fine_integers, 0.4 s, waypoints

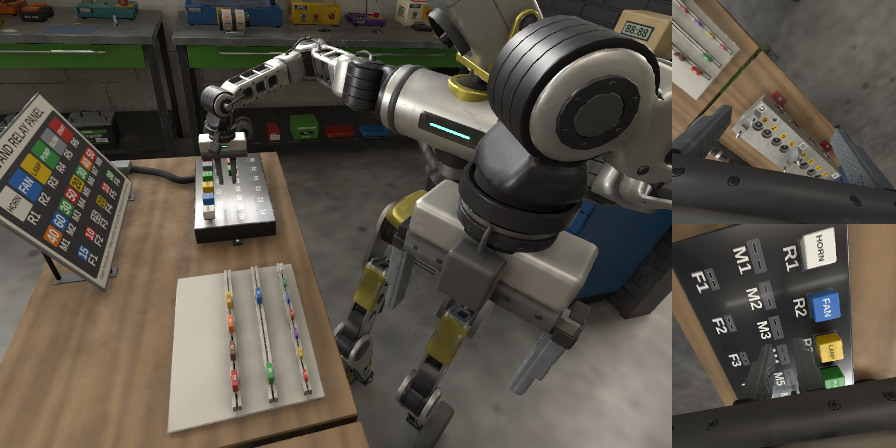R 207 -522 85, -1 0 -100, 83 -55 0, 22. L 464 192 368, 0 0 -100, 0 100 0, 110. Base. Camera 695 229 634, -62 -48 -62, -65 75 8
20654,-52230,8458,-27670,-14868,99,2196,46425,19197,36795,4,-31412,-5,11000,0,0,0

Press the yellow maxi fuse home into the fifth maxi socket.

29447,-40645,8505,-27627,-14861,41,2196,46415,19188,36798,1,-31413,4,11000,-3,-1,1
